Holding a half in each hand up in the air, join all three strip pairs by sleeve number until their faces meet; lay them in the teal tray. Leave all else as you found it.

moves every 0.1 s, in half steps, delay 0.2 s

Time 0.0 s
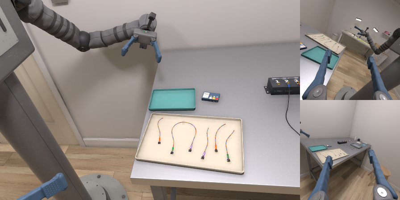C537 R452582297589507545544463418124e332612311 L477601447488509401406467508124e402605520

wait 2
R504502501498500498500
R513504502494500499500
R524508506489502498500e514502497
R534510508485502495500e517502495
R545512511480502494500e524502495
R556514513474502491500e529504494
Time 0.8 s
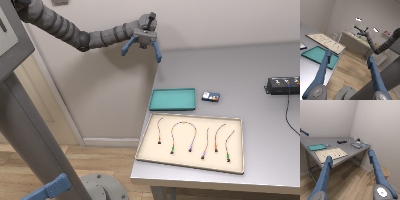C537 R454583297589508545544461419124e333612311 L477601447488509401406467508124e402605520

R564516516467504490500e537504493
R573518520461504489500e541504492
R580516525456504486500e547502491
R590516531450502483500e551502490
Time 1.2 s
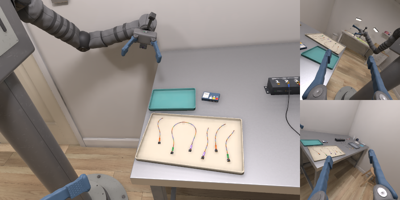C537 R462585299590510543541448425124e338613310 L477601447488509401406467508124e402605520

R595512536441502481500e557500491
R600508541433502479500e561498490
R603502549426502476500e565496489
R607496554419502471500e569494488
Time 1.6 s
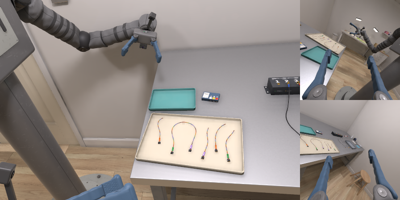C537 R477588304591512538534426442124e346613309 L477601447488509401406467508124e402605520

R606488563412500466500e573490490
R606478571403498462500e575488489
R602466582396498457500e577484489
R596456593389496453500e579478486
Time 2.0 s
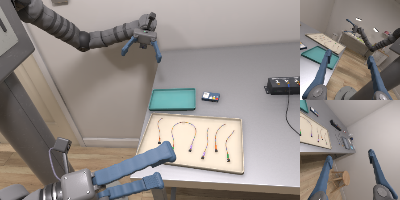C537 R494588313594513532520404481124e358612307 L477601447488509401406467508124e402605520

R588446607384496448500e579474486
R576438615376494441500e579470486
R561432610371496434500e571468486
R541432586370500430500e553468481
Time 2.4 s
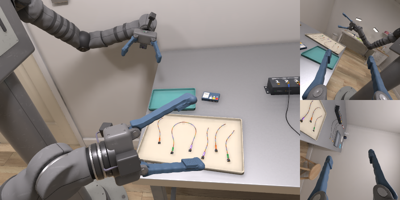C537 R511581328596507528494410542124e371609305 L477601447488509401406467508124e402605520

R524434548376506429500e534470477
R508440509382512430500e513474473
R495444483388518428500
R484448469390522428500
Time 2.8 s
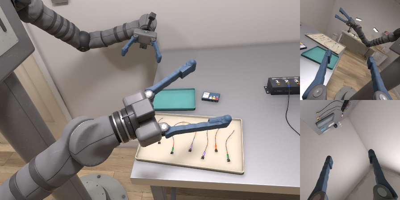C537 R519570343595490529469469590124e381604302 L477601447488509401406467508124e402605520

R476450470390526426500
R469452486383526425500
R464456513381524422500e497480476
R463464542381518424500e508474476
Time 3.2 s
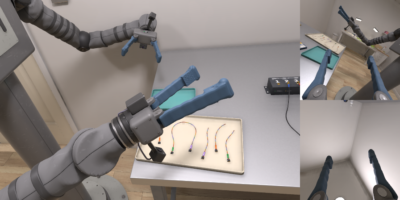C537 R518561339590470531483542589124e381600297 L477601447488509401406467508124e402605520

R466478566388512428500e517474480
R471494579393506435500e524474485
R474512585399502443500e526474487
R476528582402498446500e526474487
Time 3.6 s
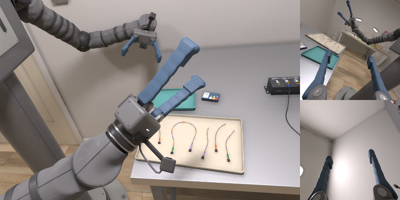C537 R511554345576459549526590535124e382595293 L477601447488509401406467508124e402605520

R478546574402496450500e524472485
R480560565405492452500e524472485
R484572554408492455500e524472485
R486582544410490459500e522472486
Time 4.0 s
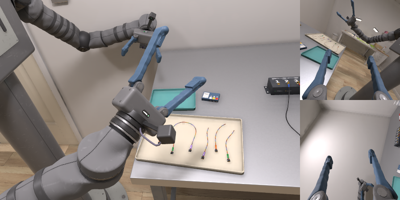C537 R507559359565471570555582484124e386591291 L477601447488509401406467508124e402605520

R489588529413490462500e520472486
R493592516416488466500e518472488
R496594501418488469500e518474488
R500590490423488470500e516474489
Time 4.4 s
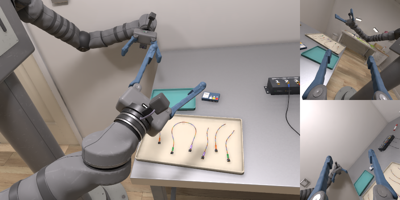C537 R505570365557492582572554455124e388588289 L477601447488509401406467508124e402605520

R502588479427488474500e514476489
R505582473433488479500e515476491
R505576464437490482500e513478491
R506570460442490485500e511480492
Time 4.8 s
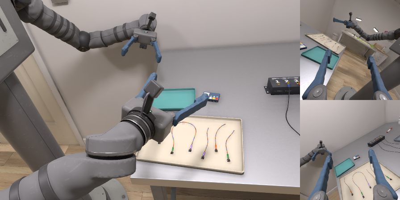C537 R505588364552522582582512445124e391584287 L477601447488509401406467508124e402605520

R506562458446492486500e509482492
R506554458451492489500e509484494
R506546460457494490500e507486495
R506538460462494493500e507488495
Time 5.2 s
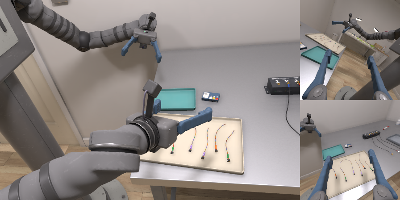C537 R506598359551541575585488449124e393582287 L477601447488509401406467508124e402605520

R505532464468496494500e505490497
R504524471475496497500e505490497
R504520477481498498500e504494497
R503512483487498498500
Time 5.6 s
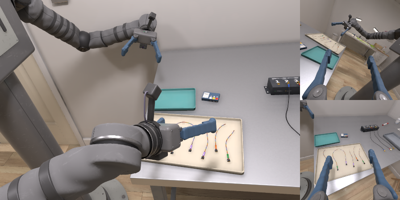C537 R507605352551555566586473456124e394580286 L477601447488509401406467508124e402605520

hold
R501502496496500499500
hold
hold
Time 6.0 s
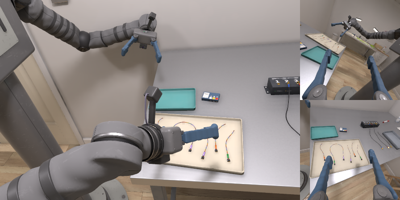C537 R507608349551560562586468460124e394579285 L477601447488509401406467508124e402605520

hold
L516506478505498497460
L534512455513496491460
L553518426520494488460
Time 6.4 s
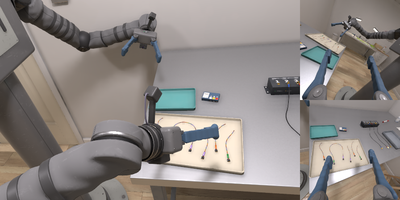C537 R507608349551560561586467460124e394579285 L477601447488509401406467508124e402605520

L564522412526494485500
L571526404527492484460
L574526402529492482460e562492441
L574528400529490482460e561492435
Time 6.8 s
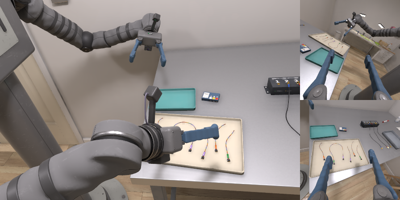C537 R507608349551560561586467460124e394579285 L484604437491518402404472504092e409605515

L574526400529490482460e560488433
L574526402529490482465e560484433
L574526402529490482500e559480429
L574526402529490482500e559476425
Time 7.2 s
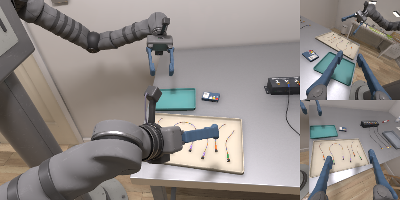C537 R507608349551560561586467460124e394579285 L496608421497535406402481496043e419603505

L572526402529492482500
L566522411525492483500
L557518426522492486500
L537512452514494489500
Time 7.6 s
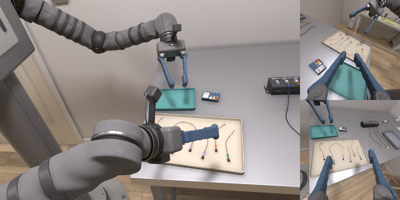C537 R507608349551560561586467460124e394579285 L509613404505549413401492489028e430598493

L520508476509496494500
L507504493
hold
hold
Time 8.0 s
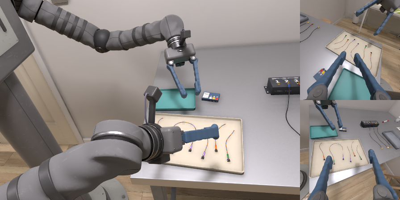C537 R507608349551560561586467460124e394579285 L516615395511557419401500486028e436595485

hold
hold
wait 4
R523514493500500500460 L515506473502496502497
R550530486500500500460 L532512445506492501500
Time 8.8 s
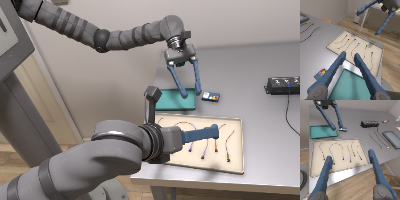C537 R507608349551560561586467460124e394579285 L516615394512557419401500486028e436595484

R581546478500500500460 L550518413511488502500
R595556475 L559524399513486504500e537454391
R596564481500502500460 L561530394515482503500e533448379
R584572492500502500460 L556540399517480503500e526446383
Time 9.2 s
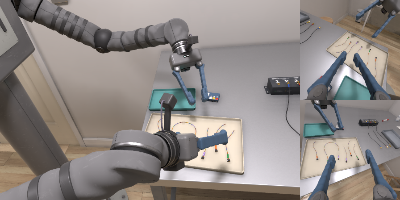C537 R518614346551560562586468461084e403579292 L523618383515561422402499480025e441590473

R557574509498502500460 L536554424519478502500e516458415
R533568520498502498460 L519562451519478502500e506478446
R514548520498502498460 L508550476
R504528511498502500460 L502528491
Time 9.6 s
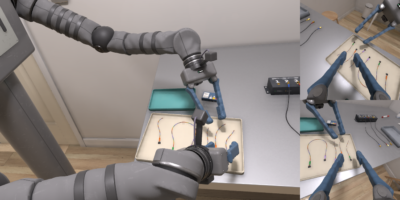C537 R529625346551560562586468461044e413581303 L530626369521569430405499470025e444582457

R501508504498502500460 L502510498502496500500
R500502500
hold
hold
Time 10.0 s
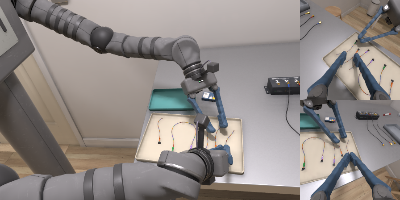C537 R530629348551560561586468460000e413582305 L531629368524570433406500466025e444582455

hold
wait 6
R494502522 L500506500500498500500
R490504541 L498512500500494500500
R489514549 L498518498500492500500e496510509
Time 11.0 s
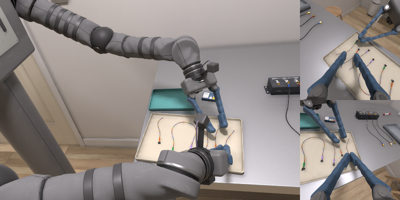C537 R530629348551561561586468460000e413582304 L531629368524571433406500466025e444582455

R494520540 L498518498500492500500e496510511
R496522523 L498514498
R500516510 L498508498
R500510502
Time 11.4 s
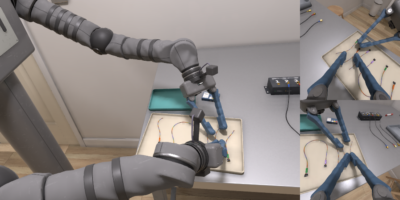C537 R528630354551561561586468460000e412584305 L530631368527571434407500462025e443584456

R500508502 L500502498
hold
hold
hold
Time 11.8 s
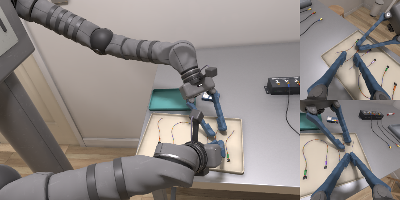C537 R528633355551560561586468460000e412585307 L530633368527571435408500462025e443584457

R500504498 L500502498
L497502496
R499504496 L497504496
R499504494 L500506498
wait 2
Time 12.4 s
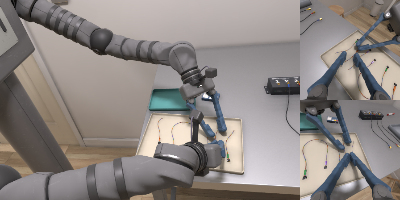C537 R528633355551560561586468460000e412585307 L530633367527571435408500462025e443584456

hold
hold
hold
L500502500500500500475
